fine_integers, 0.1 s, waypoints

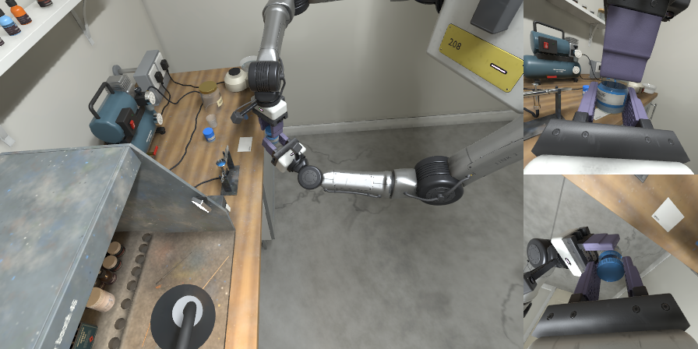R 545 -176 174, 0 0 -100, 37 -93 0, 38. L 549 -179 125, 38 -86 34, -92 -40 0, 39. Base. Camera 707 407 731, -11 -61 -79, -94 33 -12
54547,-17554,17373,30815,5945,43,3836,54883,-17924,12508,11873,-7787,16992,3907,0,0,0

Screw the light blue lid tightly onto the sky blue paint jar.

54548,-17553,16873,30802,5943,22,35,54929,-17891,12625,11848,-7789,17004,2967,-1,-19,-1
